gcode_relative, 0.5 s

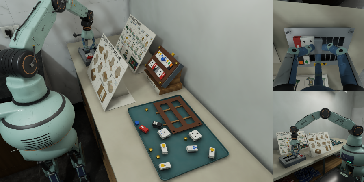R 544 -334 87, 6 10 -99, 93 -37 2, 21, tips 0 -19 146, 16 9 146, -15 8 146. Base. Camera -855 -244 792, 73 -25 -64, -32 -95 0

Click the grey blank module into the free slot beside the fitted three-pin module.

G91 G1 X1.0 Y-1.4 Z-10.9 A-1.5 B0.0 C0.5 S5.8
